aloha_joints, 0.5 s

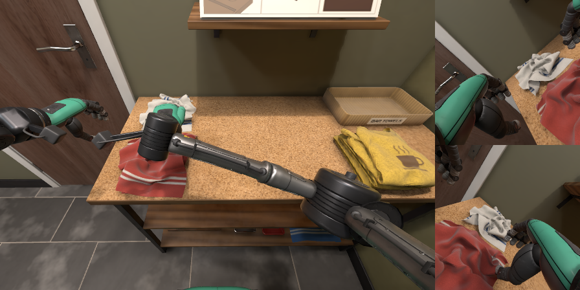R joints 63 4 -70 99 -1 -87 64, 535 139 902, 35 5 -93, 92 15 36, 50, tips 15 14 124, 21 79 125, 4 79 125, -13 80 122, -28 82 109. L joints 69 92 -71 120 50 -25 41, 543 340 912, 36 -8 -93, -91 19 -37, 50, tips 15 -14 125, 21 -79 125, 4 -80 125, -13 -80 122, -28 -82 109. Torso joints 210. Base. Head 0 38. Camera 165 2 1256, 67 0 -74, 0 -100 0
[1.198, 1.607, -1.245, 2.087, 0.870, -0.435, 0.713, 0.52, 0.015, -0.014, 0.125, 0.021, -0.079, 0.125, 0.004, -0.080, 0.125, -0.013, -0.080, 0.122, -0.028, -0.082, 0.109, 1.094, 0.061, -1.214, 1.723, -0.010, -1.512, 1.117, 0.52, 0.015, 0.014, 0.124, 0.021, 0.079, 0.125, 0.004, 0.079, 0.125, -0.013, 0.080, 0.122, -0.028, 0.082, 0.109, 0.210, 0.000, 0.000, 0.000, 0.000, 0.662]

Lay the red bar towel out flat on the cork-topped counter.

[1.198, 1.595, -1.245, 2.074, 0.875, -0.437, 0.706, 0.52, 0.015, -0.014, 0.125, 0.021, -0.079, 0.126, 0.004, -0.080, 0.125, -0.013, -0.080, 0.122, -0.027, -0.082, 0.109, 1.094, 0.059, -1.212, 1.711, -0.007, -1.503, 1.116, 0.52, 0.015, 0.014, 0.124, 0.021, 0.078, 0.125, 0.003, 0.079, 0.125, -0.013, 0.080, 0.122, -0.028, 0.081, 0.109, 0.210, -0.102, -0.020, 0.000, -0.001, 0.661]
